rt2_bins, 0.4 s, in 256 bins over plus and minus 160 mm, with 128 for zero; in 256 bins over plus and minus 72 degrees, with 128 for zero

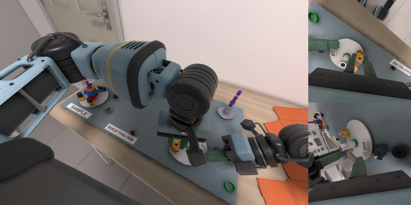R 387 -51 45, -19 75 -63, 16 -61 -77, 0. L 390 30 63, 0 0 -100, -22 98 0, 23. Base. Head 22 47. Camera 217 30 412, 63 26 -73, 38 -93 0

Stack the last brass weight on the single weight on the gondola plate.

0 128 128 128 128 128 128 254 128 128 115 128 128 128 215 128 128 128 128 128
